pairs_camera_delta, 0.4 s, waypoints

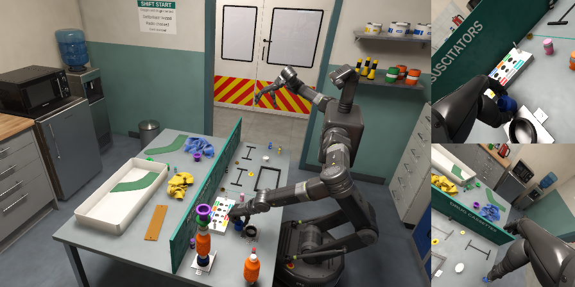R 303 -238 1655, -3 86 50, -94 -20 29, 96, tips 15 -12 123, 21 106 124, 4 106 125, -13 107 122, -28 104 102. L 111 370 1290, -3 86 50, 85 29 -45, 35, tips 15 -21 124, 24 -69 125, 6 -71 125, -10 -43 56, -22 -42 51. Base. Camera 1009, 3 -86 -50

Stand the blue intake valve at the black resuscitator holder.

L: position x=+0 y=+4 z=+2 grip=-15 thumb thumb_x=+1 thumb_y=-12 thumb_z=-2 index index_x=-1 index_y=+5 index_z=-1 middle middle_x=+0 middle_y=+6 middle_z=-2 ring ring_x=+0 ring_y=+0 ring_z=+0 little little_x=+0 little_y=+0 little_z=+1 | base forward=+0 left=+0 turn_left=+0.0
